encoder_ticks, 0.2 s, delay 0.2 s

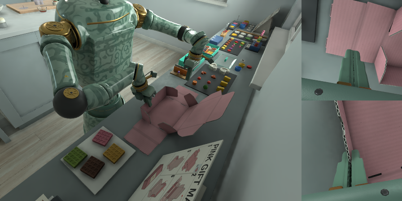R joints 88 33 -96 127 82 -86 31, 419 -46 827, 24 26 -93, 97 -1 25, 3. L joints 78 44 -62 107 124 -127 102, 499 209 892, -1 -7 -100, 1 -100 7, 0. Torso joints 241. Base. Camera 732 -547 1389, -38 63 -67, 81 58 8
3053,2426,956,3489,2977,1067,2406,3,2935,2553,1347,3261,3460,604,3212,0,241,0,0,2048

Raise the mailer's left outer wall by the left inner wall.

3037,2495,997,3525,2961,1142,2349,1,2819,2638,1482,3220,3458,711,2986,36,241,0,0,2048
